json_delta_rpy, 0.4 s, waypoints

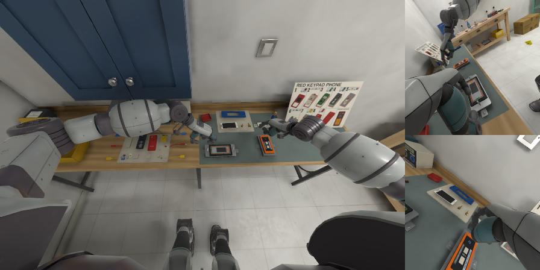R 560 -371 97, -1 0 -100, 98 18 -1, 0, tips 44 96 117, 40 136 149, 7 50 80. L 501 13 98, -9 -1 -100, -6 100 0, 27, tips 24 -25 133, 25 -91 135, 9 -55 93. Base. Head 2 56. Camera 109 3 759, 56 2 -83, 3 -100 0

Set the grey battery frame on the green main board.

{"right": {"position": {"x": 0.7, "y": -0.5, "z": -0.6}, "rotation": {"roll": 0.1, "pitch": 0.0, "yaw": 0.0}, "thumb": {"thumb_x": 0.0, "thumb_y": -0.1, "thumb_z": 0.0}, "index": {"index_x": 0.0, "index_y": -0.2, "index_z": 0.0}, "middle": {"middle_x": 0.0, "middle_y": 0.0, "middle_z": -0.1}}, "left": {"position": {"x": 0.5, "y": -0.6, "z": -0.3}, "rotation": {"roll": 0.1, "pitch": 0.0, "yaw": 0.0}, "thumb": {"thumb_x": 0.0, "thumb_y": 0.2, "thumb_z": 0.0}, "index": {"index_x": 0.0, "index_y": -0.1, "index_z": 0.0}, "middle": {"middle_x": 0.0, "middle_y": 0.0, "middle_z": -0.8}}, "base": {"forward": -11.6, "left": 35.7, "turn_left": 1.1}, "head": {"pan": -0.1, "tilt": 0.0}}
